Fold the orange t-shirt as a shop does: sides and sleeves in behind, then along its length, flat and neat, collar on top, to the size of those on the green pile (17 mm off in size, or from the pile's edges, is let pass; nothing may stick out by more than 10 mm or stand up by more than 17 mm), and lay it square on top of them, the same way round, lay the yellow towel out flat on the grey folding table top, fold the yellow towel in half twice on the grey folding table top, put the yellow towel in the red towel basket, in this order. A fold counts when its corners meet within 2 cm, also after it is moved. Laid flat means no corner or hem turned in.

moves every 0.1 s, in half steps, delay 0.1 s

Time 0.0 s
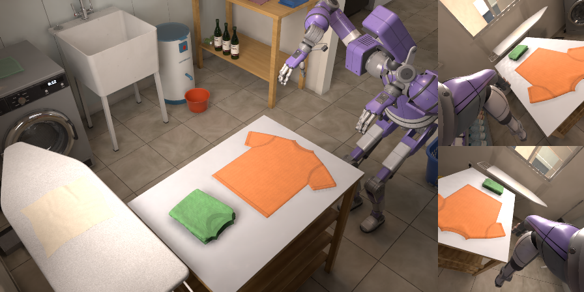C542 R579757650500600500414500449096t515488623i521606624m504606625r487607622e627706733 L638747551500600500586500550096t515512623i521394624m504394625r487393622e716731526

hold
B500499500
B500497501
B501494502
B502492502
B502489503
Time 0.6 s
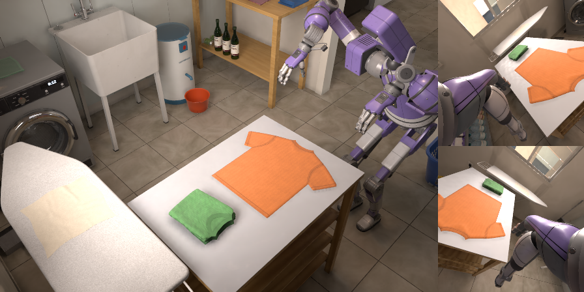C542 R578757650500600500414500449096t515488623i521606624m504606625r487607622e626706734 L637747551500600500586500551096t515512623i521394624m504394625r487393622e716731527

B502486504
B503483505
B504480505
B504478506
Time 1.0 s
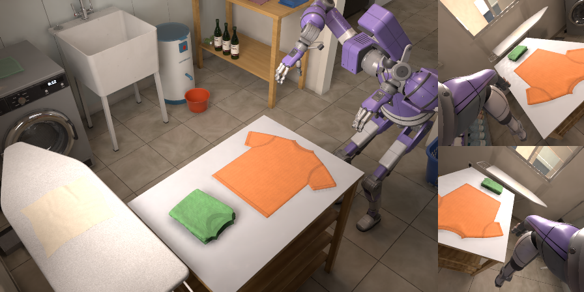C542 R575757653500600500414500448096t515488623i521606624m504606625r487607622e621706737 L635747555500600500586500552096t515512623i521394624m504394625r487393622e713731531

B504476506
B504474507
B505472508
B505470509
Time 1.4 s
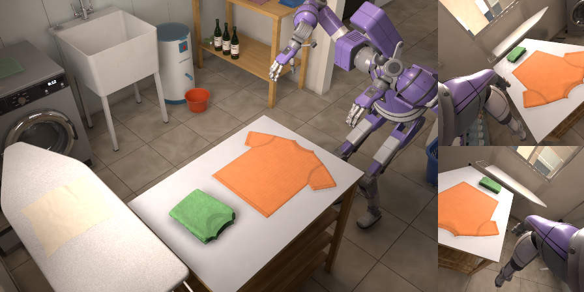C542 R568757659500600500415500447096t515488623i521606624m504606625r487607622e613706744 L630747562500600500585500553096t515512623i521394624m504394625r487393622e709731539

B506467509
B506466509
B506465509
B506464510
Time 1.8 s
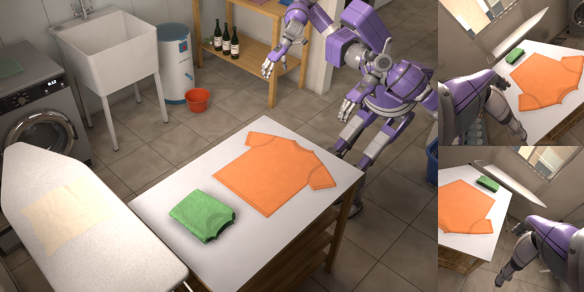C542 R558757666500600500417500444096t515488623i521606624m504606625r487607622e601706752 L623747570500600500583500556096t515512623i521394624m504394625r487393622e703731550

B507463510
B507462510
B507462510
B507461511
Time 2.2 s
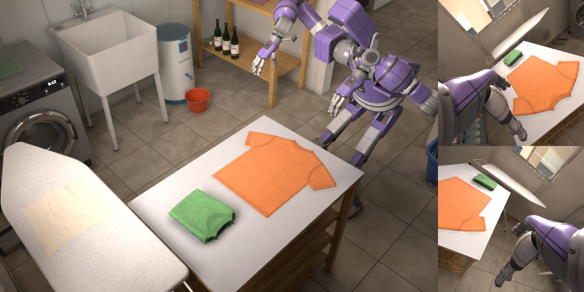C542 R547757674500600500419500442096t515488623i521606624m504606625r487607622e588706761 L615747580500600500581500558096t515512623i521394624m504394625r487393622e695731562

B507461511
B507461511
B506461511
B506462510
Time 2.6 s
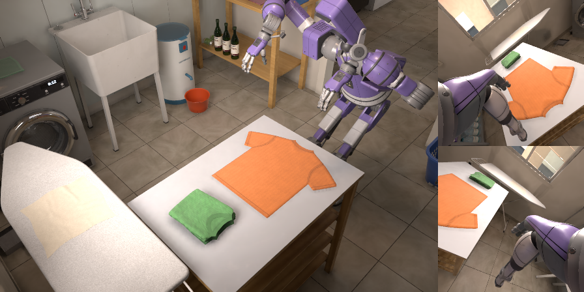C542 R535757681500600500421500439096t515488623i521606624m504606625r487607622e573706770 L606747590500600500579500561096t515512623i521394624m504394625r487393622e687731575

B507461510
B507462510
B507463510
B506465510
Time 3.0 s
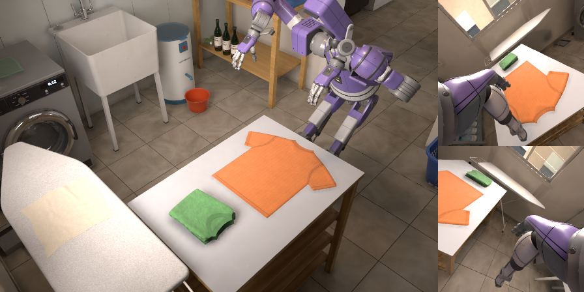C542 R523757689500600500423500437096t515488623i521606624m504606625r487607622e558706779 L597747600500600500577500563096t515512623i521394624m504394625r487393622e678731588

B506467510
B506468509
B505470508
B505471507
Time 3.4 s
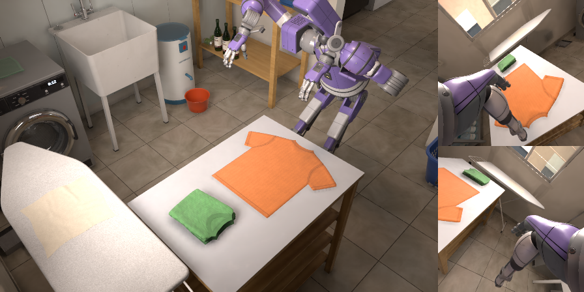C542 R513757695500600500424500434096t515488623i521606624m504606625r487607622e545706785 L589747608500600500576500565096t515512623i521394624m504394625r487393622e670731598

B504474507
B504476507
B504478506
B504480505
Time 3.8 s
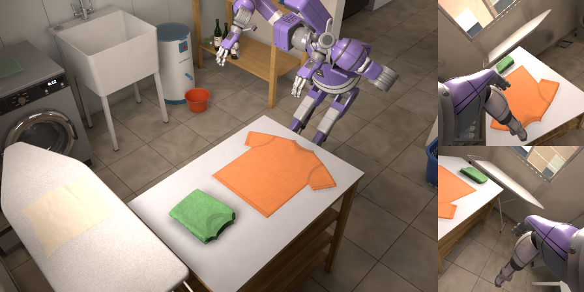C542 R504757700500600500426500433096t515488623i521606624m504606625r487607622e534706791 L582747615500600500574500567096t515512623i521394624m504394625r487393622e664731606

B503482505
B502486504
B502488503
B502491503
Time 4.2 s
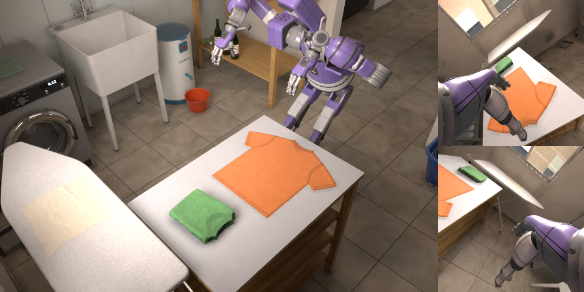C542 R498757703500600500427500432096t515488623i521606624m504606625r487607622e527706794 L577747619500600500573500568096t515512623i521394624m504394625r487393622e659731612

B501494502
B500497501
B500498501
B500498502
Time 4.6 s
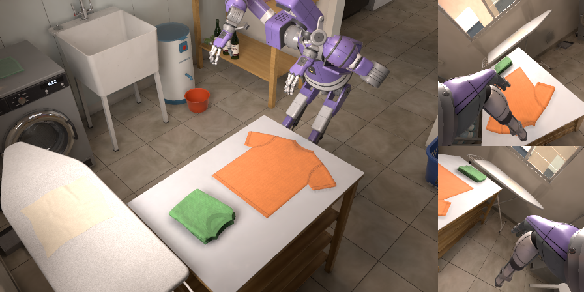C542 R496757704500600500427500431096t515488623i521606624m504606625r487607622e524706796 L576747620500600500573500569096t515512623i521394624m504394625r487393622e658731614

B500496505
B500494508
B501492511
B501489514
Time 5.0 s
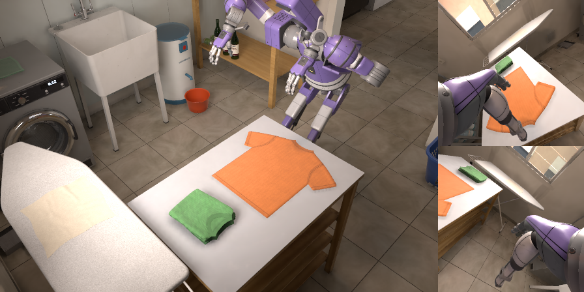C542 R496757703500600500428500431096t515488623i521606624m504606625r487607622e522706795 L576747620500600500572500569096t515512623i521394624m504394625r487393622e659731615

B500487517
B500485519
B501483522
B501482525
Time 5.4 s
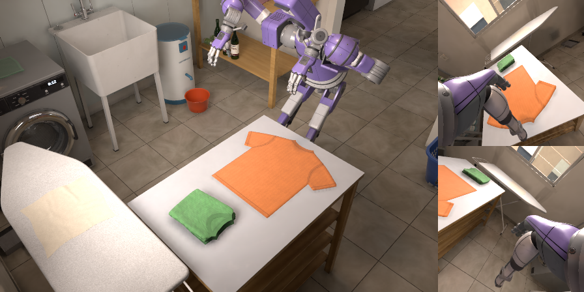C542 R494757700500600500432500427096t515488623i521606624m504606625r487607622e516706794 L578747622500600500568500573096t515512623i521394624m504394625r487393622e661731621

B501480528
B501477530
B501475532
B501474534
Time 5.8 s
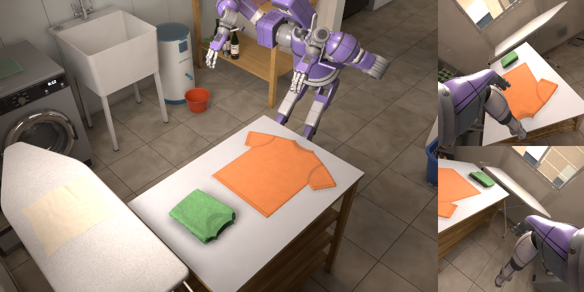C542 R491757695500600500438500421096t515488623i521606624m504606625r487607622e505706791 L582747624500600500562500579096t515512623i521394624m504394625r487393622e664731630

B502473537
B502471539
B502469541
B502467543
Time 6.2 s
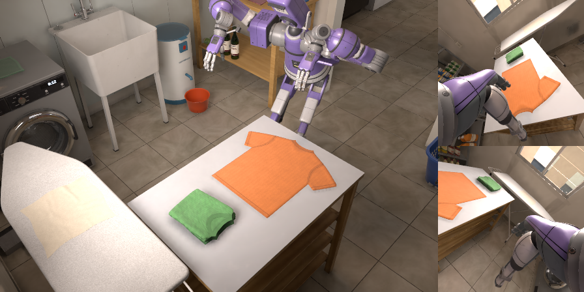C542 R487757689500600500447500415096t515488623i521606624m504606625r487607622e491706785 L586747628500600500553500585096t515512623i521394624m504394625r487393622e667731643

B502467544
B502466545
B502465546
B502464548
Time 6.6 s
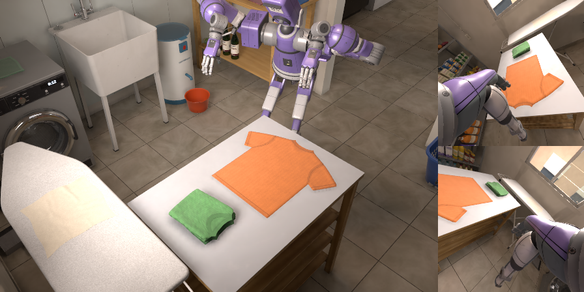C542 R484757681500600500459500409096t515488623i521606624m504606625r487607622e475706776 L590747634500600500541500591096t515512623i521394624m504394625r487393622e668731660

B502463550
B503461552
B503461551
B503461552
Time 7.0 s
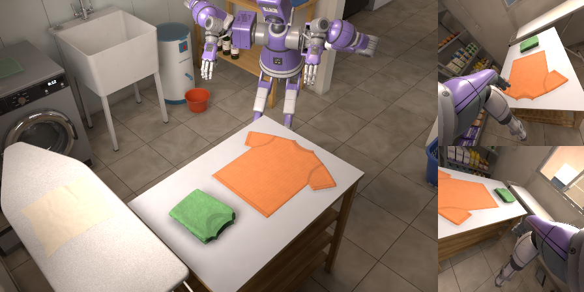C542 R482757671500600500474500404096t515488623i521606624m504606625r487607622e458706764 L594747641500600500526500596096t515512623i521394624m504394625r487393622e667731678

B503461552
B503460553
B502459554
B502459554
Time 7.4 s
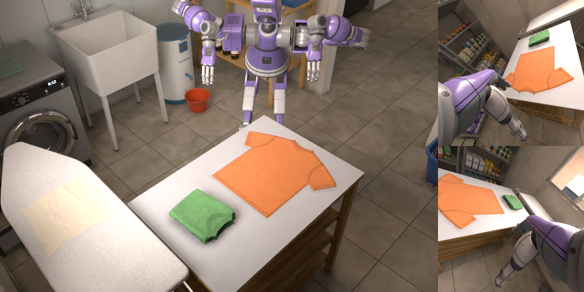C542 R482757660500600500489500401096t515488623i521606624m504606625r487607622e443706748 L596747648500600500511500599096t515512623i521394624m504394625r487393622e663731696

B503460553
B503461552
B503461552
B503461552
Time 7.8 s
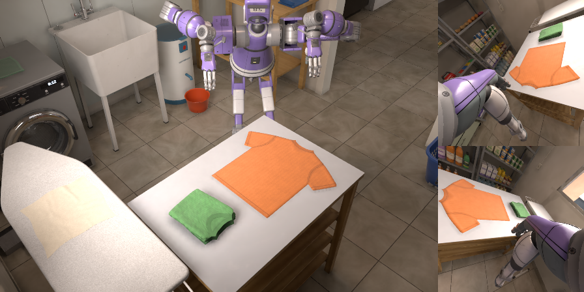C542 R482757649500600500506500400096t515488623i521606624m504606625r487607622e430706730 L598747656500600500494500600096t515512623i521394624m504394625r487393622e655731715

B503462550
B502463550
B502464549
B502464547
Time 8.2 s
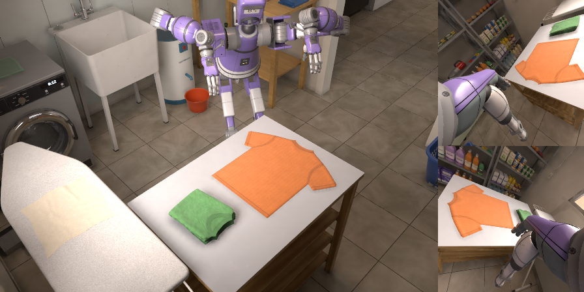C542 R485757639500600500521500402096t515488623i521606624m504606625r487607622e421706710 L598747664500600500479500598096t515512623i521394624m504394625r487393622e646731731

B502466545
B502466545
B502468543
B502468542
